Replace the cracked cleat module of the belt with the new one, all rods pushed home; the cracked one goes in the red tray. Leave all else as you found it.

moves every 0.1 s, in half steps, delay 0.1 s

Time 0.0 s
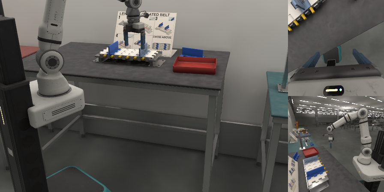C523 R486602652500600500574500433110e412504613

hold
B500500498
B498500493
B496500484
B494500473
B493500462
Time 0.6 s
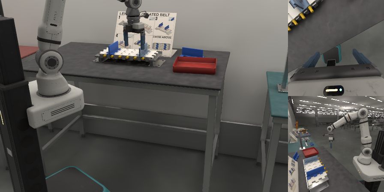C523 R486602649500600500573500431110e411504611

R502500499 B491500452
B489500442
R498498496 B487499434
B486499425
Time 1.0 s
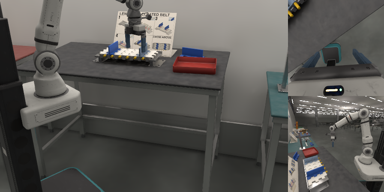C523 R489601635500600500565500424110e409504605

B485499414
R499500498 B484499403
B483499394
R501500497500502500500 B481499386
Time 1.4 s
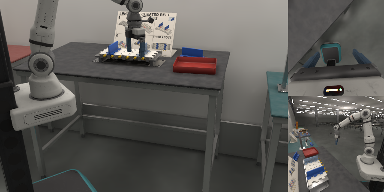C523 R489602611500600500552500414110e406504595

B481498380
B480498372
B479499365
B478498361
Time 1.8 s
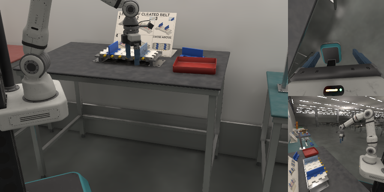C523 R484602582500600500531500405110e400504585

R501500497 B479497359
B477498354
B478497354
B479495358
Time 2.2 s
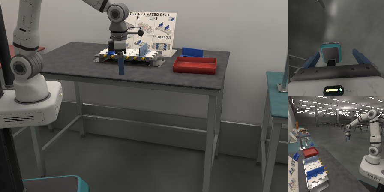C523 R472601551500600500507500400110e391504574

B478497359
B476498362
B480492376
B481492382
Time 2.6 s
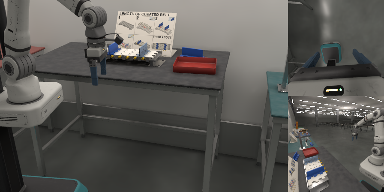C523 R454601522500600500482500402110e381504565

R503502501 B479496389
B481492398
R503502496 B484489407
B484491409
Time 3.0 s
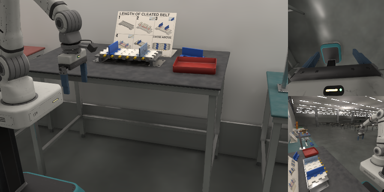C523 R436602505500600501464501407110e372504562

B489490416
R502500499 B493487429
B493490441
R500496509 B495489452
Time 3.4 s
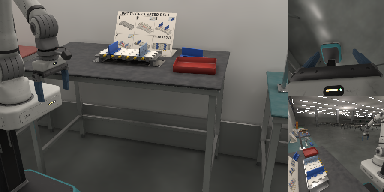C523 R420602495500600500451500413110e365504559

B498487466
R505504496500498500500
B502488485
R501498506 B507487493
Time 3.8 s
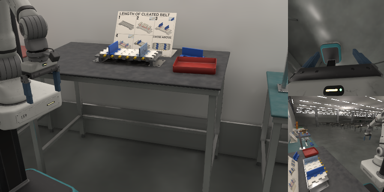C523 R416601492500600500447500415110e363504559

B512487502
B517488513
B521488524
B525489533
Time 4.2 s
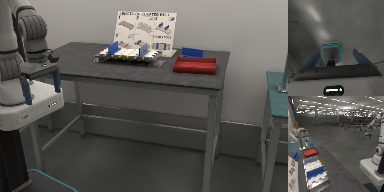C523 R419602488500600500446500416110e367504555

B530490543
R502500499 B534491553
B537492560
R501500502 B540494566
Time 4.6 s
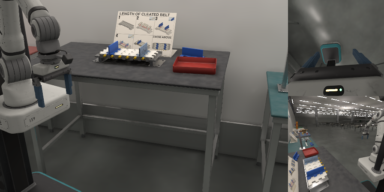C523 R433602483500600500449500414110e379504549

B544495571
B547497574
R502500499 B549499577
B552501579
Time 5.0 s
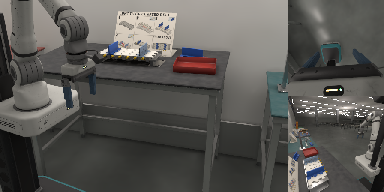C523 R457602483500600500457500410110e397504543

B554502578
B555504578
B556506578
B558508574
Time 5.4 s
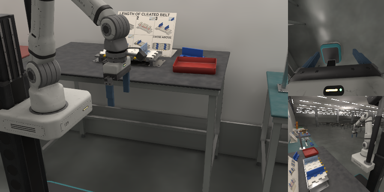C523 R489601488500600500470500405110e421504539

B558509570
B558510566
B559512559
B559512553
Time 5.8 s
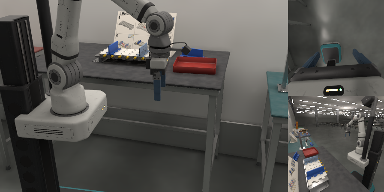C523 R524602500500600500487500401110e448504539

B558512547
B557513540
B556514537
B554514537
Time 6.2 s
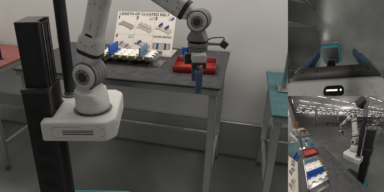C523 R555602513500600500501500400110e474504541

B554515535
B552516531
B550516531
B549517530
